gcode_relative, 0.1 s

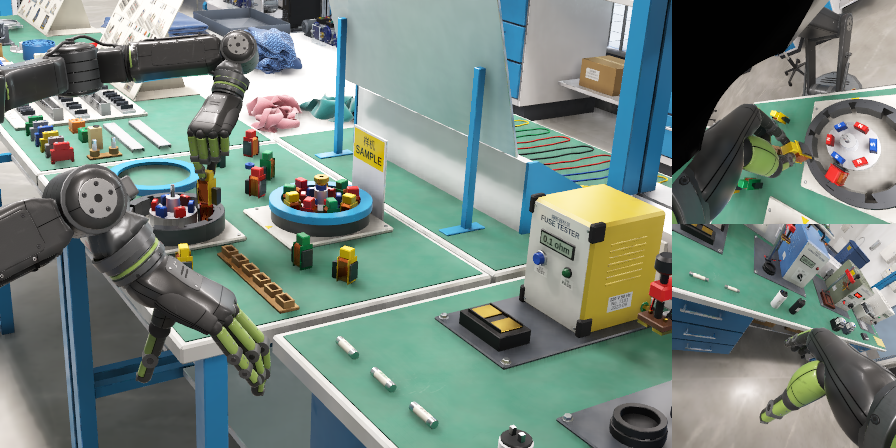R 382 -400 192, 1 0 -100, 99 -16 0, 96, tips 15 -12 123, 21 106 124, 4 106 125, -13 107 122, -28 104 102. L 440 387 138, 1 -2 -100, 55 83 -1, 4, tips 15 -33 124, 16 -59 125, 7 -45 62, -10 -43 56, -22 -41 51. Base. Camera 335 -1310 733, 18 91 -38, 98 -18 3

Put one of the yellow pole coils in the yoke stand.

T2 G91 G1 X-2.3 Y3.7 Z-9.1 A0.1 B-0.1 C-1.7 S0.0
